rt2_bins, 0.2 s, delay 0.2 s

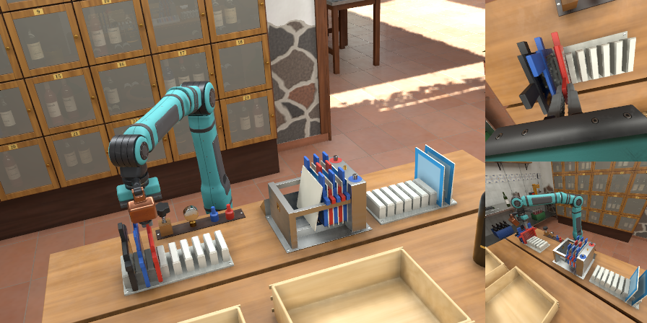R 616 -172 1079, 0 0 -100, -20 98 0, 8. Base. Camera 1771 101 1829, -89 1 -46, 7 99 -12

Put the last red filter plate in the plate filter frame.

0 127 130 165 128 128 128 255 128 128 128
